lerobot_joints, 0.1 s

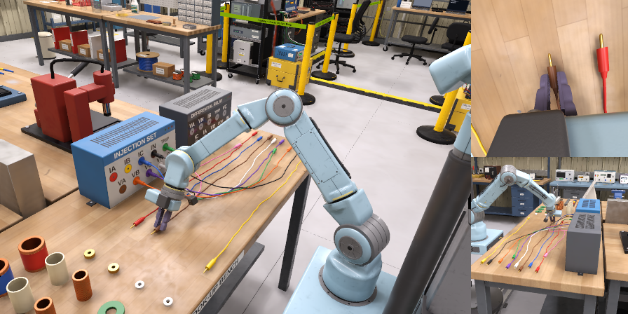R joints 16 42 43 99 -8 43 -85, 577 207 900, 2 51 -86, 100 -4 0, 11. Torso joints 446. Camera 37 811 1596, 40 -77 -50, -87 -49 6
{"j1.pos": 16.0, "j2.pos": 42.4, "j3.pos": 42.5, "j4.pos": 99.2, "j5.pos": -8.3, "j6.pos": 42.6, "j7.pos": -85.5, "grip.pos": 16, "t1.pos": 446.3}

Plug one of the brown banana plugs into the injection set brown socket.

{"j1.pos": 16.0, "j2.pos": 38.4, "j3.pos": 42.1, "j4.pos": 97.8, "j5.pos": -6.9, "j6.pos": 45.0, "j7.pos": -81.8, "grip.pos": 0, "t1.pos": 446.5}
